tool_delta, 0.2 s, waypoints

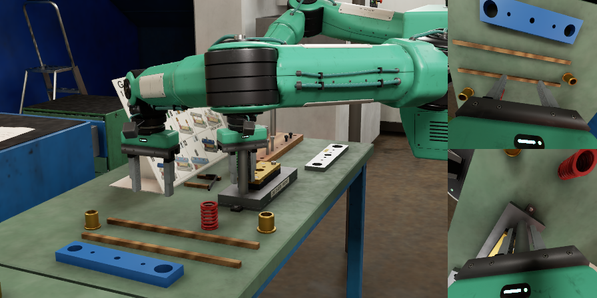R 33 443 1363, 0 100 1, -94 0 -33, 34. L -157 394 1158, -1 100 0, -90 -1 43, 68. Base. Camera 513, -1 26 96, 100 3 0

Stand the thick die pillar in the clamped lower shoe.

R500499500500500500500 L500499499500500500500 B500500500
